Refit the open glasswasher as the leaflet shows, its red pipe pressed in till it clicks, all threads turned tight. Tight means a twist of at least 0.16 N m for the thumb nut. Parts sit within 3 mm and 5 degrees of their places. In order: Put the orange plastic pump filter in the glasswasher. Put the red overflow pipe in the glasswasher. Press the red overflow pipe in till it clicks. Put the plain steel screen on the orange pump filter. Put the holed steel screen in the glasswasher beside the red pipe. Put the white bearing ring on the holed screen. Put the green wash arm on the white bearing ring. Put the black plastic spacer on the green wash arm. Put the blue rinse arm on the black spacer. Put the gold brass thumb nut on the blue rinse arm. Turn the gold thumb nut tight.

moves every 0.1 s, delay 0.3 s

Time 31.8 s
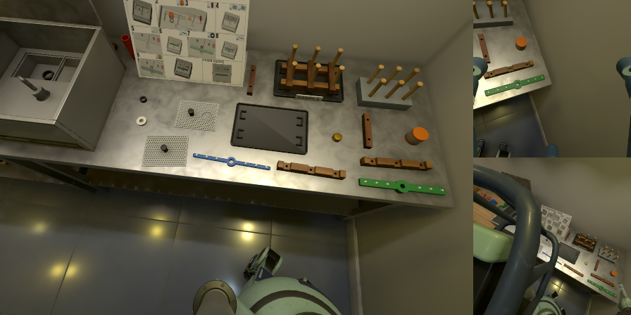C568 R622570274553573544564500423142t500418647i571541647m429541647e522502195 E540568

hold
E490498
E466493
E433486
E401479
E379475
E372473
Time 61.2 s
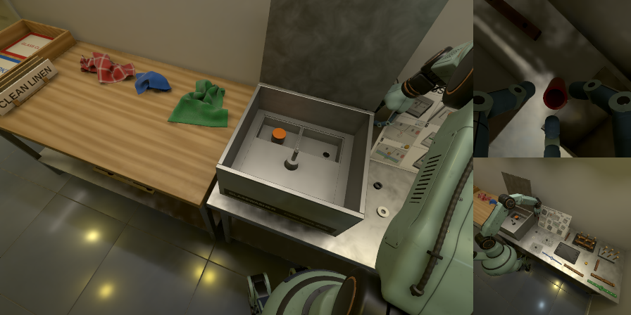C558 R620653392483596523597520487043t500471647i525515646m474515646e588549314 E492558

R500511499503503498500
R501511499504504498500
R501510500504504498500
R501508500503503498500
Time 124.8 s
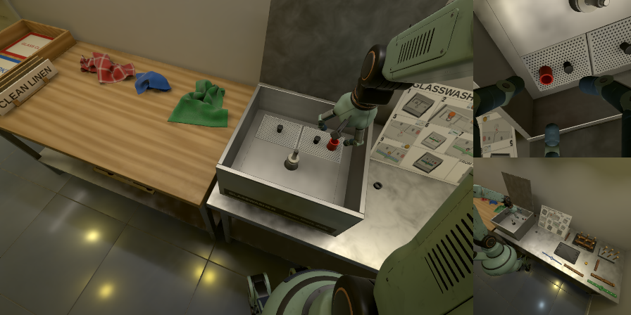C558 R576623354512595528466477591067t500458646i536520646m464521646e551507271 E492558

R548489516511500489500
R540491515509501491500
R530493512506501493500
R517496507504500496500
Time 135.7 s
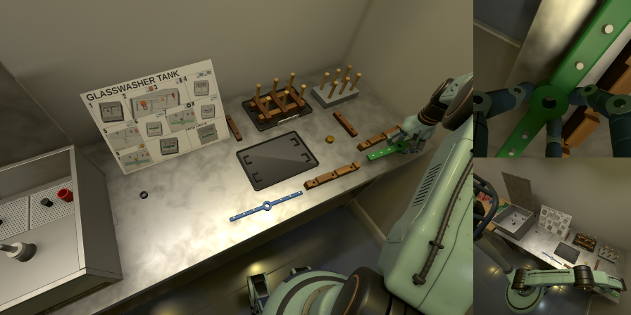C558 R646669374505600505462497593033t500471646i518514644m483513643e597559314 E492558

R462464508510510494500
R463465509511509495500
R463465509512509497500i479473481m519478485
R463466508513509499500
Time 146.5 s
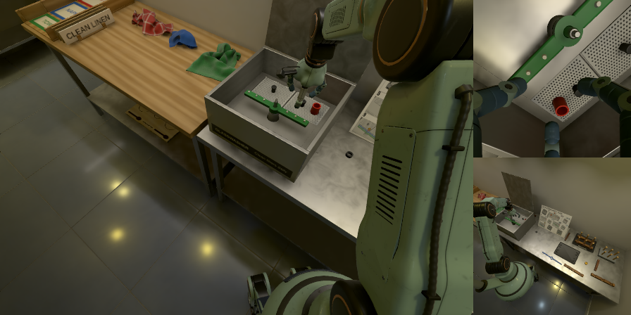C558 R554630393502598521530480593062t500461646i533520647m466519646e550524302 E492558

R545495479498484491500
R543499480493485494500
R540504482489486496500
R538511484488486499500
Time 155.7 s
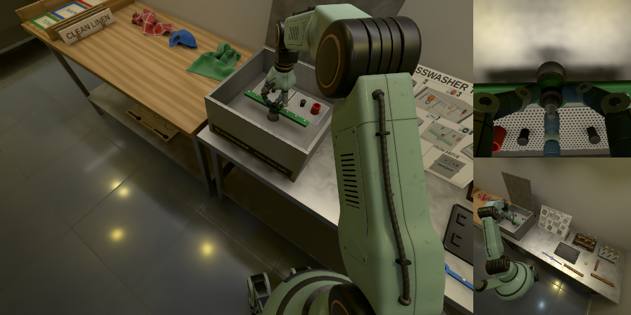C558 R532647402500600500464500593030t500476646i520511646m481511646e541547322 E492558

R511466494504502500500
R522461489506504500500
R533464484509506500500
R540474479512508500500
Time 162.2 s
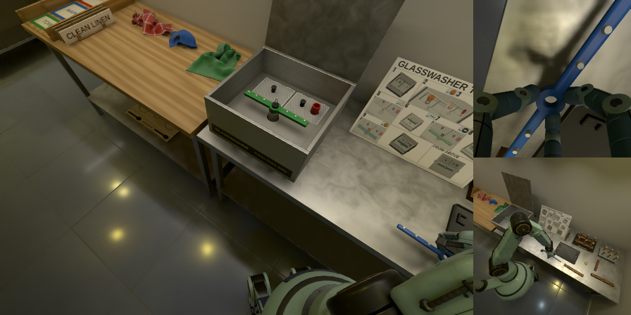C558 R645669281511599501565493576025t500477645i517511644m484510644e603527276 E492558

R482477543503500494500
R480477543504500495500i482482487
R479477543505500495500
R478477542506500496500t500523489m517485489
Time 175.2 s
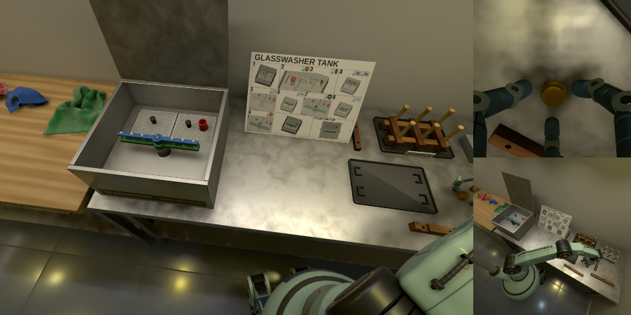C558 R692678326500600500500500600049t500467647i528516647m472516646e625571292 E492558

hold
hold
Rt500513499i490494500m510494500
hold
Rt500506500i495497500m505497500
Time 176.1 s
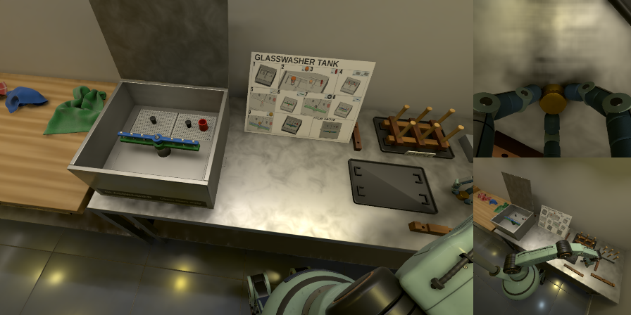C558 R692680326500600500500500600029t500478646i520512647m480511646e625572292 E492558

Rt500512495i485492492m515492493
hold
hold
R495489503501499498500
R488478508502498496500
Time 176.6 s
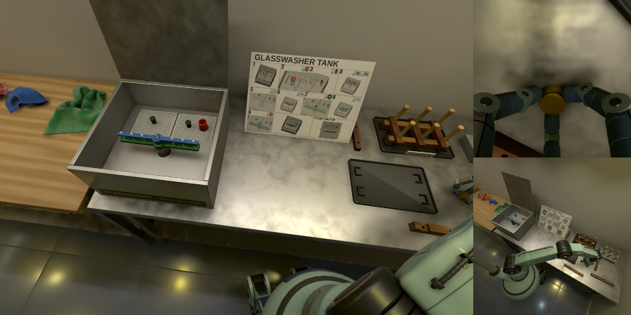C558 R692680326500600500500500600025t500480645i518511645m482510645e625572292 E492558

R474475517502497491500
R461479524503496487500t500513495i484490492m516491492
R454483527503496485500t500514493i481489490m518490490
R452486527504496485500t500516492i479488488m521488488
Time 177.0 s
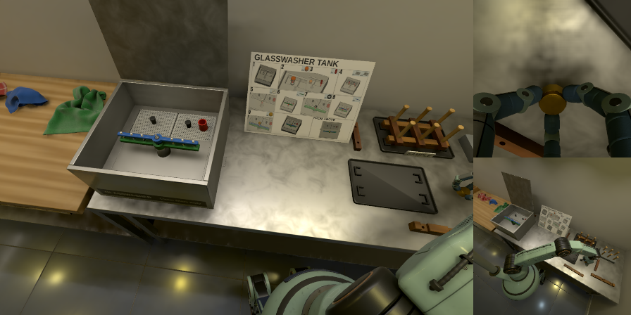C558 R686673330507600502497498600025t500480645i518511645m482510645e619560294 E492558

R452488526507495487500t500517491i478488487m521488487
R452489524509495490500t500517492
R451489523508495494500
R451488523505494498500
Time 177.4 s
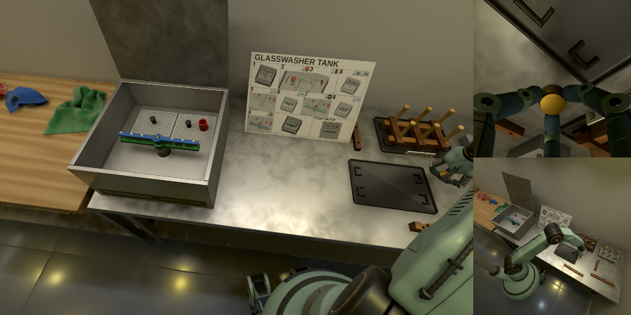C558 R667666342529595512489491599025t500480645i518511645m482510645e601542299 E492558

R451488523503494501500
R451488522502494502500
R450488520501494503500
R449488519501494503500
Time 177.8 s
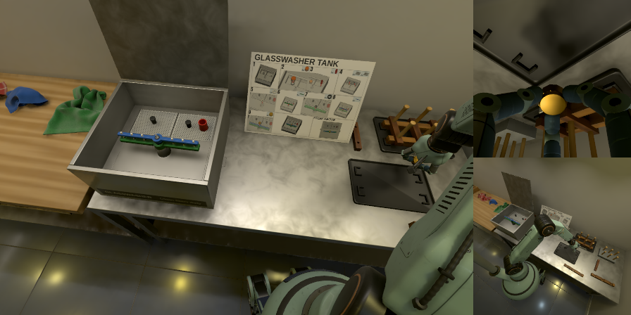C558 R645661353532592523480483596025t500480645i518511645m482510645e587533300 E492558

R449488519502493502500
R449488518502493502500
R448488516502494503500
R448488515502494503500
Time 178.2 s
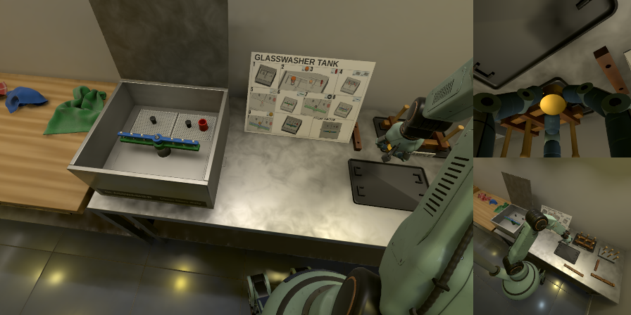C558 R623655361527592528471480594025t500480645i518511645m482510645e575527300 E492558

R448489514503493503500
R447488514503493503500
R447488512503494504500
R446488511503494504500
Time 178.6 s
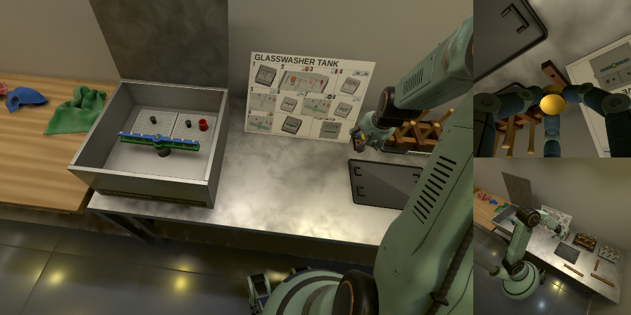C558 R600650368521592533463476590025t500480645i518511645m482510645e565523298 E492558

R447489509502493504500
R446488509502493504500
R446488508503493504500
R446488506503493504500
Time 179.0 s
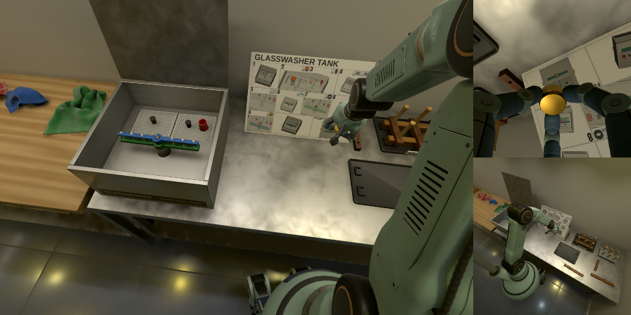C558 R576645373513592538456471585025t500480645i518511645m482510645e556519295 E492558

R445488505503493504500
R446488504503493504500
R446488503503493505500
R445488502503493505500
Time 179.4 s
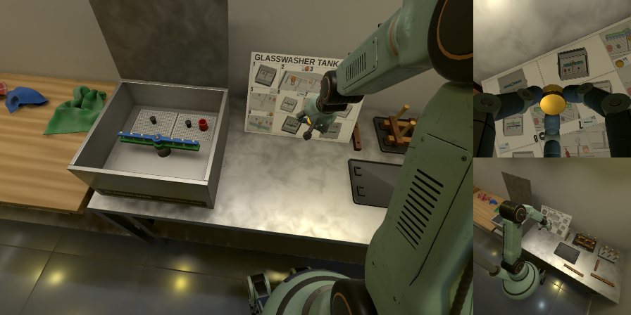C558 R552639376504590543449465579025t500480645i518511645m482510645e548516291 E492558

R445488501503493505500
R445488500502493505500
R445487499502493505500
R445487498502493506500
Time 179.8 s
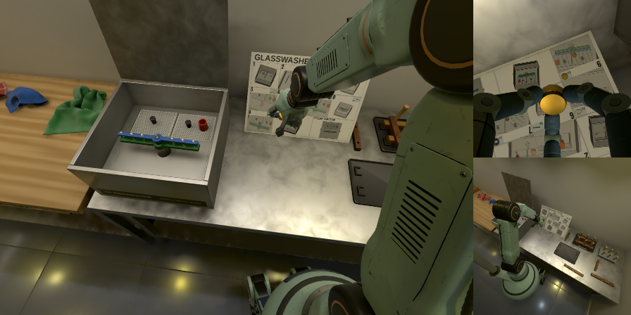C558 R529634377493588547444458571025t500480645i518511645m482510645e542515288 E492558

R446488496502493506500
R446489495502492505500
R445489495498492503500
R445491494493493502500
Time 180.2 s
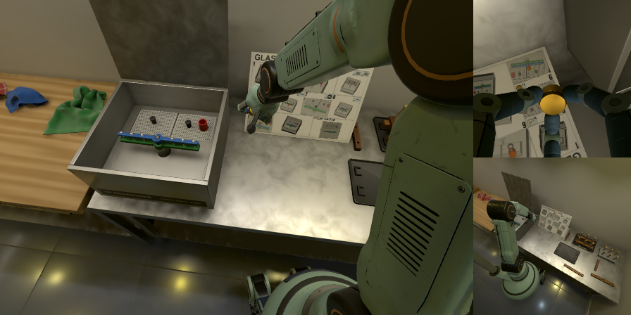C558 R505629376482586548440452564025t500480645i518511645m482510645e537514286 E492558

R444493493489493500500
R445496492486493497500
R445497491485493495500
R445497490486494494500
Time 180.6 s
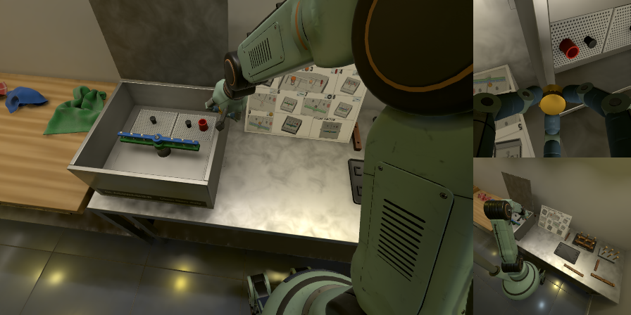C558 R480625373475589538435456562025t500480645i518511645m482510645e530516288 E492558

R446497489487494492500
R446498487488494491500
R446500486490495489500
R450503486492496489500
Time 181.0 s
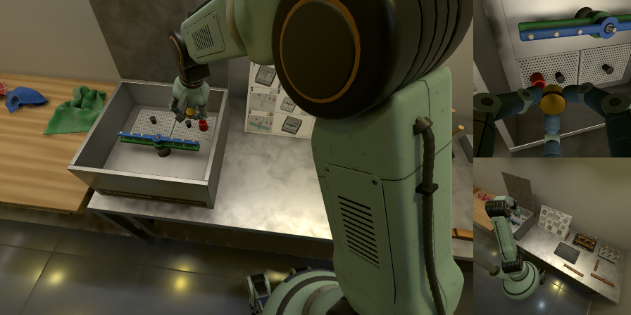C558 R457624368483597516426476562025t500480645i518511645m482510645e516526295 E492558

R461507488494496491500
R474509492495497495500
R488505497497499498500
R497501499
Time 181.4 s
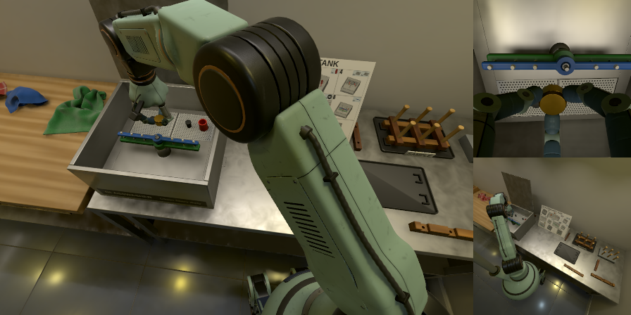C558 R436626361498600502419497559025t500480645i518511645m482510645e498543300 E492558

R500500500
hold
R500501500
R500506501501500500500
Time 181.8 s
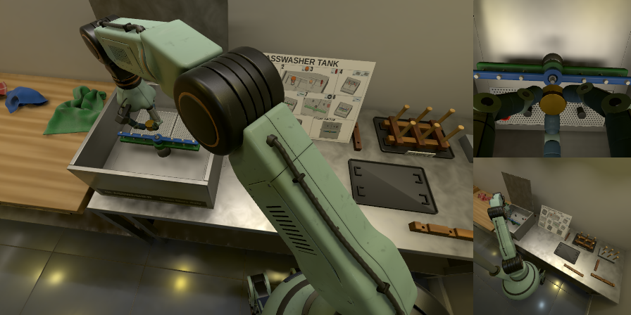C558 R433628360500600500419500558025t500480645i518511645m482510645e495547301 E492558

R501513501
R500518501
R500519500
R500517500
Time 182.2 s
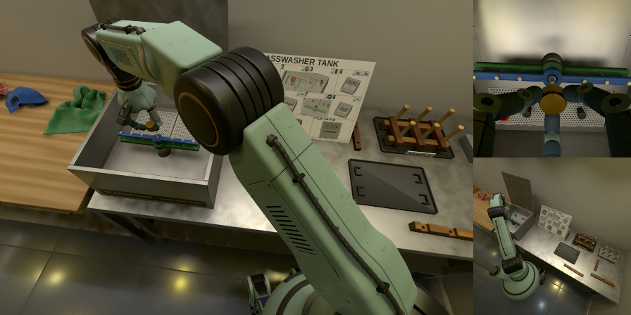C558 R433631360500600500419500558025t500480645i518511645m482510645e495548302 E492558

R500513500
R500509500
R500506500
R500503501
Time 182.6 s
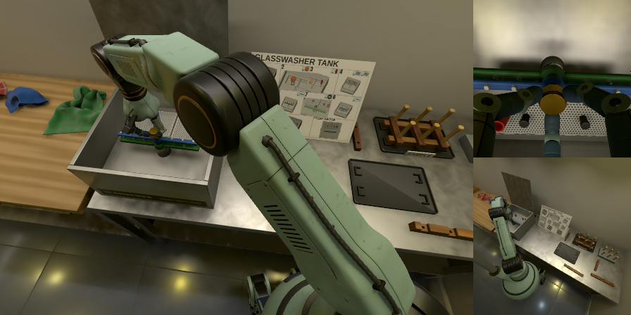C558 R433638360500600500419500558025t500480645i518510645m482510645e494550303 E492558

hold
hold
R500501501500521500500t500518491i477487487m522487487
R500501501500542500500
R500501501500550500500
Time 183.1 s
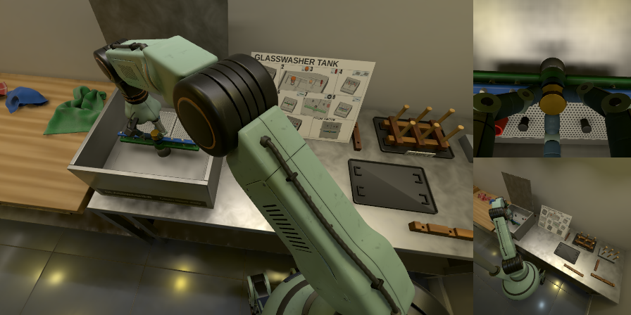C558 R433639361500600500419500558025t500480645i518510645m483510645e494551303 E492558

R500501501500551500500i476488487
R500501501501550500500
R500501501501550500500
R500501501500551501500
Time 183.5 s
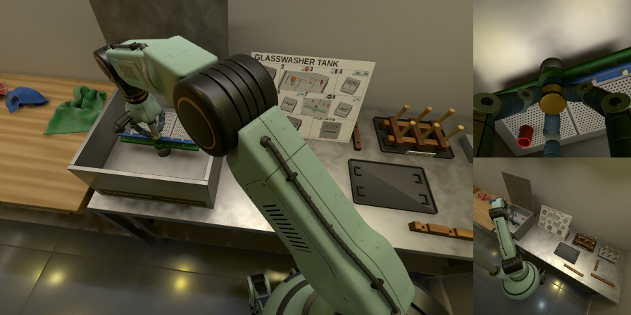C558 R433639361500600500464500593024t500480645i519510645m483510645e494551303 E492558

R500501501500551501500i477489487m520487487
R500501501500552500500
R500501501500550500500
R500501501500551500500
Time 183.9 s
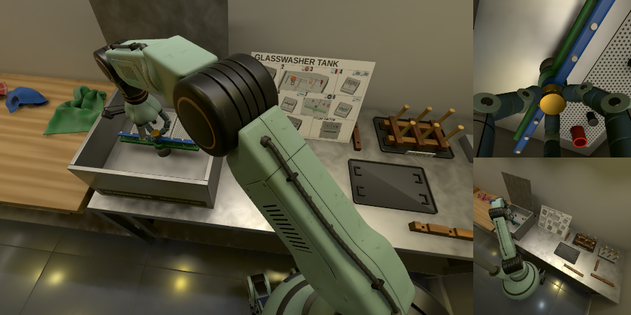C558 R433639360500600500538500593024t500480646i518510646m483510645e494550303 E492558

R500501501500551500500
R500501501500550500500
R501501501500550500500
R501501501500550500500
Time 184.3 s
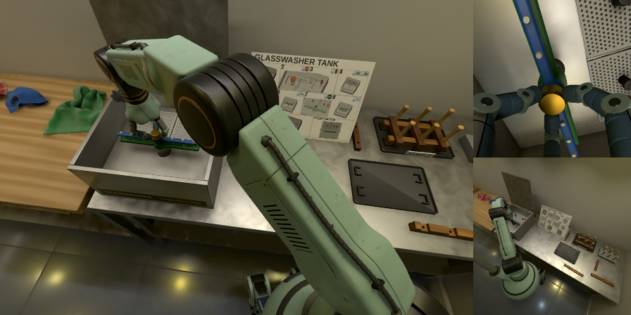C558 R433639360500600500591500541025t500480645i518510646m482510645e494550303 E492558

R500501501500547500500
R500501501500529500500
R501501501500511499500
hold
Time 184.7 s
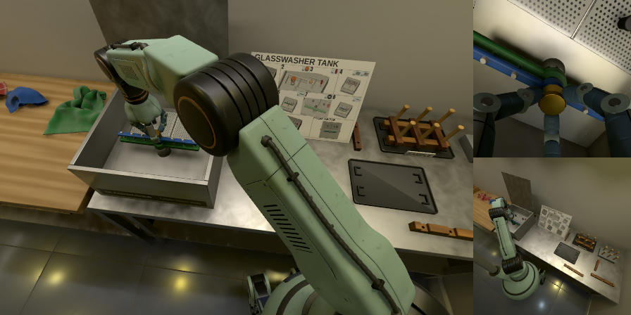C558 R433639361499600501595501468025t500480645i518511645m482510645e494550303 E492558

Ri479488488m522488487
R500500500500500500500
hold
hold
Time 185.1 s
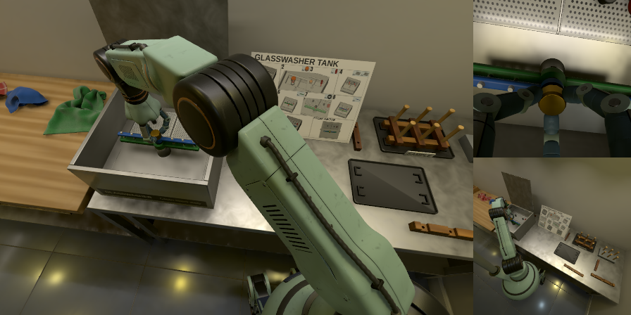C558 R433639361500600501587500451025t500480645i518511645m482510645e494551303 E492558

hold
R500500500
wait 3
Rt500517492i480488489m521488488
R500501500500499500500t500508496i490494495m511494495
R500502500500498500500t500499500i500500501m500500501
R500502501500497500500t500498500i502501500m498501500
R500502501500494500500t500496500i503502500m497502500
R500501500500476500500t500494500i505503499m496503499
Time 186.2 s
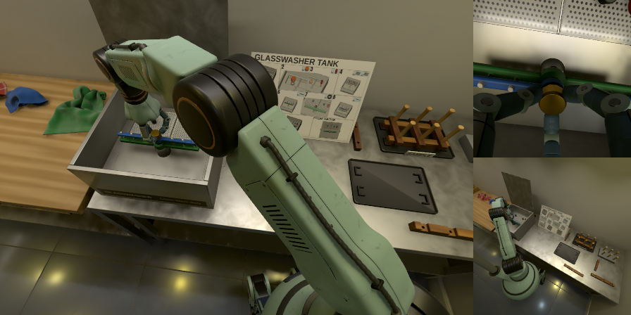C558 R433639360500600501588500452025t500480645i518511646m481510645e494551303 E492558

R500500500500457500500t500494500i506503500m495504500
R500500500500448500500t500496501i504502501m496503501
R500500500500447500500m498501501
R500500500500446500500
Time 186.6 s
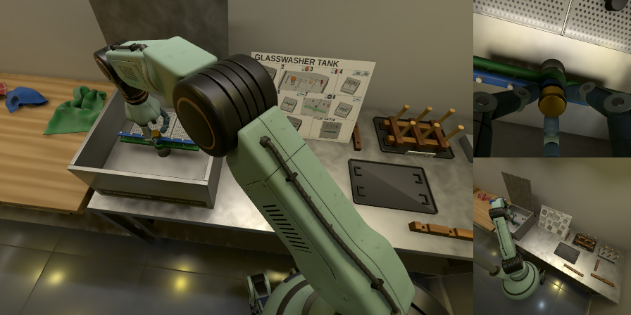C558 R433640361500600501597500477035t500474646i522513646m478512645e494551303 E492558

R500500500500446500500
R500500500500446500500
R500500500500446499500
R500500500500446499500
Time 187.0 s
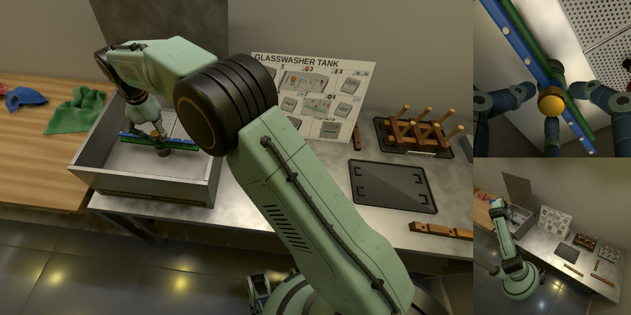C558 R433640361500600501584500555042t500471647i525515647m475514646e494551303 E492558

R500500500500446500500
R500500500500446500500
R500499500500446500500
R500500500500445500500
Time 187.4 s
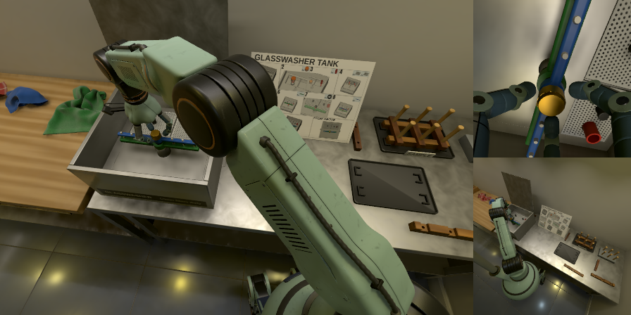C558 R433640361500600501518499598042t500471647i525515647m475514646e494551303 E492558

R500500500500446500500
R500500500500447499500
R500500500500446499500
R500500500500445500500
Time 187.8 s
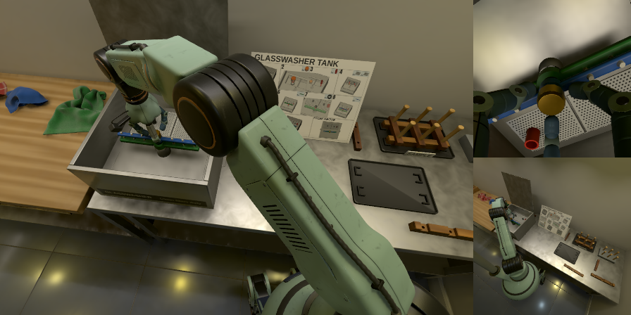C558 R433640361500600501440499580042t500471647i525515647m475514646e494550303 E492558

R500500500500445500500
R500500500500446500500
R500500500500446500500
R500500500500446499500
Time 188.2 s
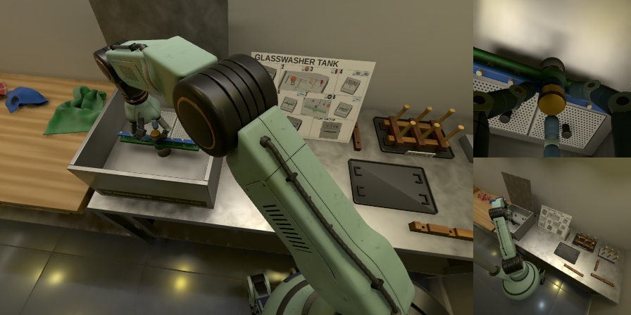C558 R433640361500600501401500511042t500471647i525515647m475514646e494550303 E492558

R500500500500446499500
R500500500500446500500
R500499500500446500500
R500499500500446500500
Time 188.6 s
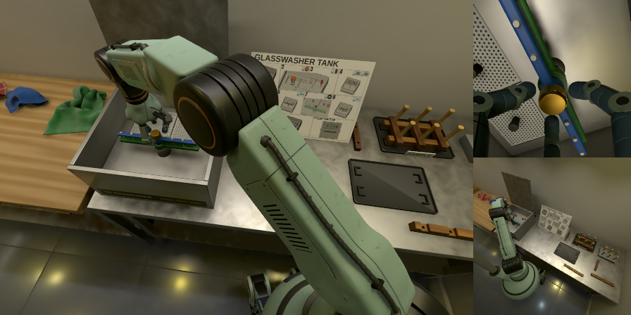C558 R433640361500600501424501435042t500471647i525515647m475514646e493551303 E492558

R500500500500446500500
R500501500500446500500
R500500500500449500500
R500500500500468500500
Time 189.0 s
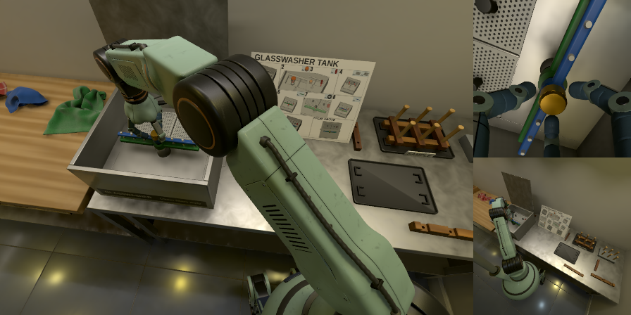C558 R433639361500600500495500400042t500471647i525515647m475514646e494551303 E492558

hold
hold
R500500500500500500500
hold
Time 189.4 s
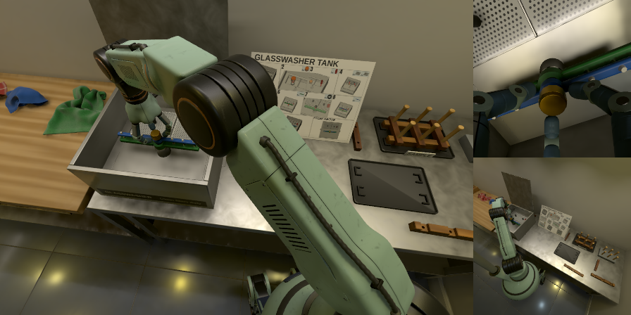C558 R433640361500600500551500414042t500471647i525515647m475514646e494551303 E492558

Rt500505500i496497500m504498500
R500500500500501500500
Rt500505500i495497500m504498500
R500500500500502500500t500504500i496498500m504498500
R500500500500506500500t500502499i497498498m502499499
R500500500500524500500t500510496i487492494m513493495
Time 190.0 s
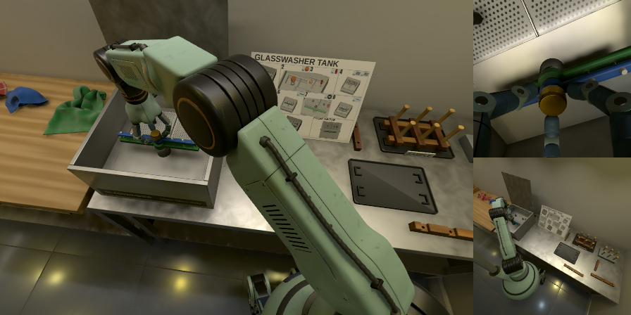C558 R433640361500600500550500414034t500476647i522513647m478513646e494551303 E492558

R500500500500543500500t500517492i478487487m521488488
R500500500500552500500t500519491i476487486m523486486
R500499500500554500500t500520490i473486484m524485485
R500499500500554500500m524485485
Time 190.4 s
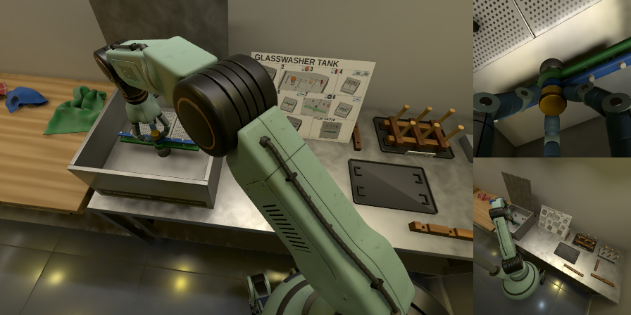C558 R433640361500600500527500404026t500479646i519510646m481511646e494551303 E492558

R500499500500553500500t500519491i475488485m522486486
R500499500500554500500t500517491i476489486m521486487
R499499500500554500500t500516492i477489487m520487488
R499499500500554500500i478490488m519488489
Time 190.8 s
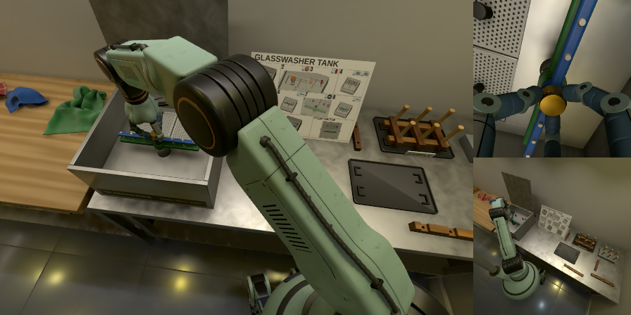C558 R433640360500600500449500414025t500480646i518509646m482511645e494551303 E492558

R499499500500555500500t500515493i479490489m518488490
R499499501501554500500
R499500501501555500500
R500500501500554501500t500515493i479491489m517489490
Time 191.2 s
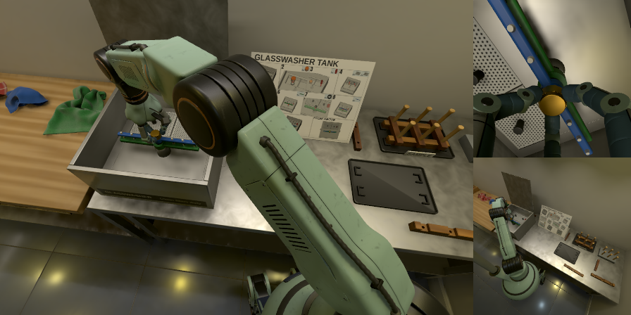C558 R433640360500600500402500478025t500480646i518510646m482511645e493551303 E492558

R500499501500553501500t500514493i480492490m517489491
R500500501500554500500i481492490m516490491
R500500501500554500500t500514494
R500499501500555500500
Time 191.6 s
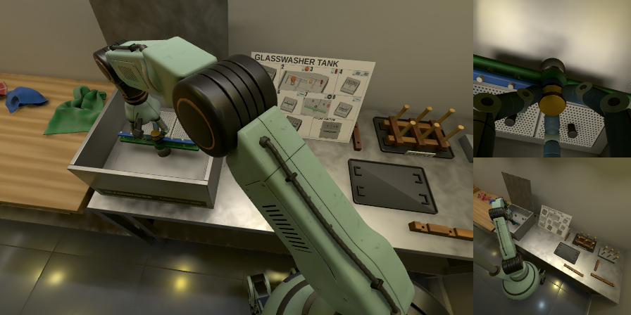C558 R433640360500600500418500557025t500480646i518510646m482510645e494551303 E492558

R500499501500554500500t500514493
R500500501501554500500
R500500501501553500500
R500499501500555501500
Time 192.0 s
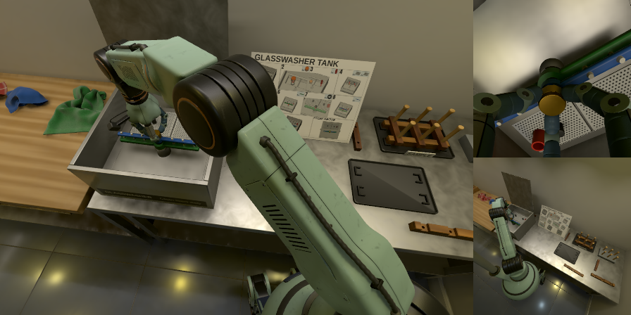C558 R433640360500600500485500599025t500479646i518510646m482510645e493551303 E492558

R500499501500555501500t500516493i480491489m519489490
R501500501500555500500t500517492i479490488m520488488
R500500500500554500500
R500499500500554500500t500516492i480490489m520489489
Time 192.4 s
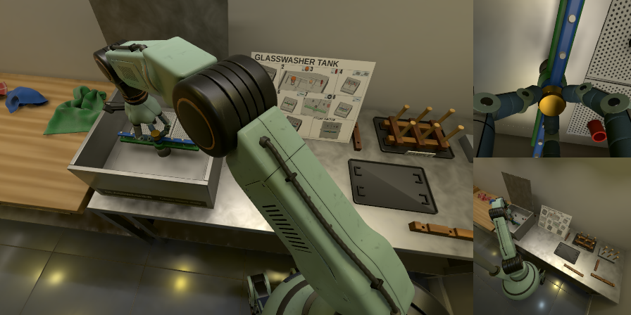C558 R433640360500600500562500579025t500480646i518510646m481510646e494551303 E492558

R501499500500554500500
R500500500500555500500
R500499500500551500500
R500499500500531500500
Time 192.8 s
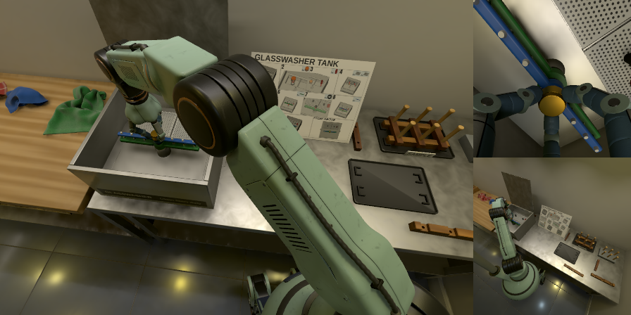C558 R433640360500600500600500509025t500480646i517510646m481510646e494551303 E492558

R500499500500511500500
Rt500510496i487493494m513492494
hold
Rt500507497i490495495m510494495
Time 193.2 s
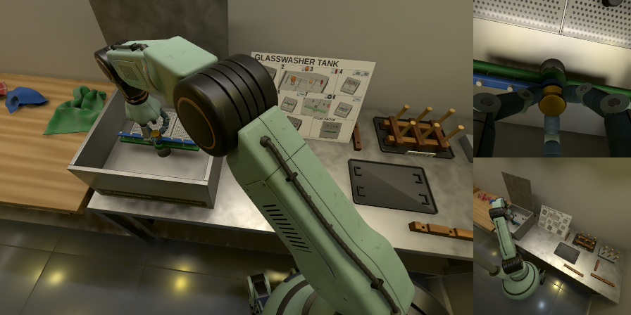C558 R433640360500600500588500452025t500480645i518510646m481511646e494551303 E492558

R500500500500499500500t500503499i496498499m504498499
R500500500500498500500t500499500i501500500m499500500
R500500500500498500500t500497500i502501500m498501500
R500500500500494500500t500495499i504502499m496502499
R500500500500476500500t500494500i506503500m495503500
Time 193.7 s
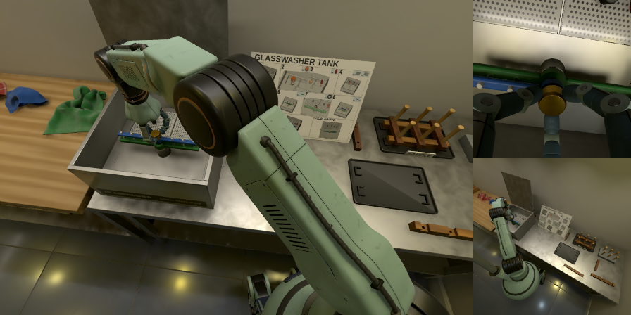C558 R433640361500600500588500453027t500479646i518511646m480511646e494551303 E492558

R500500500500457500500m496503500
R500500500500449500500t500497501m498502501
R500500500500446500500
R500500500500446500500
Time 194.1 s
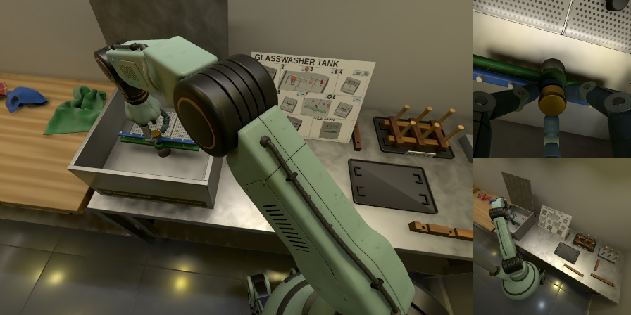C558 R433640361500600500597500477037t500473646i523513646m476513646e494551303 E492558

R500500500500446500500
R500500500500446500500
R500500500500447500500
R500500500500446500500
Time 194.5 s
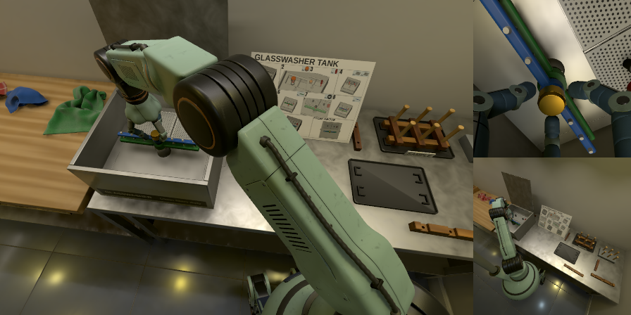C558 R433640361500600500584500555041t500471646i525514646m475515647e494551303 E492558

R500500500500446500500
R500500500500445500500
R500500500500446500500
R500500500500446500500
